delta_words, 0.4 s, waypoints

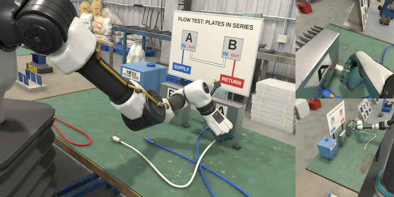R 315 481 986, 16 89 43, 73 18 -66, 0, tips 17 35 106, 19 55 109, 6 45 64, -10 43 57, -22 41 52. Base. Camera 1347, 2 33 94, 100 -7 0

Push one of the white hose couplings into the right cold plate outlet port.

R right 5 up 3 away 9 tipaway 0t502513493i503487492m500500500r500500500l500500499 B500500500
